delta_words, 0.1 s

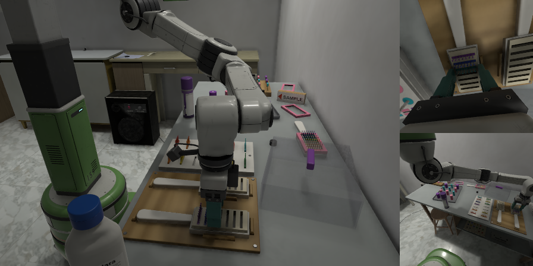R 21 418 453, 0 100 0, 15 0 99, 54. Base. Camera 1314, -1 45 89, 100 3 0

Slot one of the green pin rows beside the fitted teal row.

R right 1 up 19 away 8 tipaway 0
